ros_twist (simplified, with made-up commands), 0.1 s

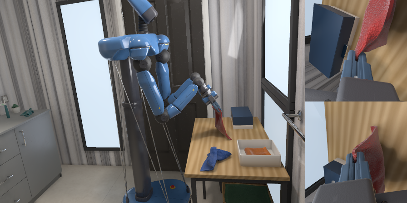R 505 -19 216, 55 6 -84, -78 -34 -53, 5. L 450 189 215, 54 5 -84, -82 -19 -54, 4. Base. Camera 639 -1604 712, -34 91 -25, 94 32 -11

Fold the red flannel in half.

right_twist: {linear: {x: 0.043, y: -0.139, z: 0.069}, angular: {x: 0.22, y: -0.05, z: -0.37}}
right_gripper: {position: 0.005}
left_twist: {linear: {x: 0.093, y: -0.122, z: 0.078}, angular: {x: 0.16, y: -0.08, z: -0.22}}
left_gripper: {position: 0.004}
cmd_vel: {linear: {x: 0.000, y: 0.000}, angular: {z: 0.00}}
